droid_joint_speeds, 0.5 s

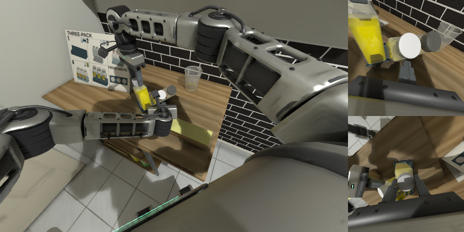R joints 92 7 -92 48 -86 90 -69, 572 -61 189, -3 2 -100, 94 33 -2, 43. L joints 74 -3 -113 89 8 -70 -76, 483 -143 87, 82 -31 -48, -35 -94 0, 0. Torso joints 413. Base. Head -24 52. Camera 108 -30 499, 56 -25 -79, -41 -91 0

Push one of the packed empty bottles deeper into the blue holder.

[0.04, 0.01, 0.02, 0.01, 0.01, 0.04, 0.01, 0.70, 0.01, 0.01, 0.00, 0.00, 0.00, 0.01, 0.00, 1.00, 0.000, 0.000, 0.000, 0.000, 0.00, 0.00]
